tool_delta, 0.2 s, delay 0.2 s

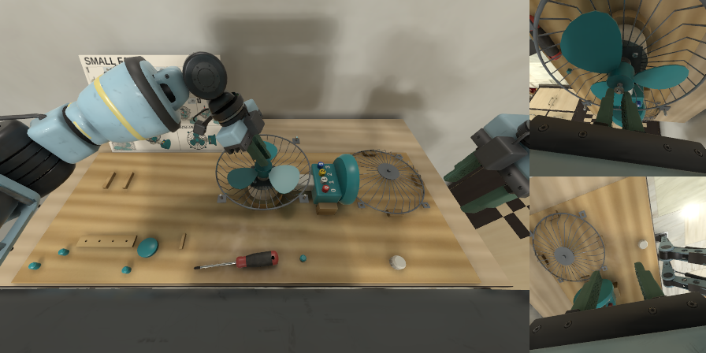R 350 287 172, -1 100 1, -7 1 -100, 52. L -2 343 298, 49 86 -15, 30 0 95, 13. Base. Head 0 55. Camera 515, 0 82 58, 100 0 0

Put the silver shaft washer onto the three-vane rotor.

L502500503500500500487
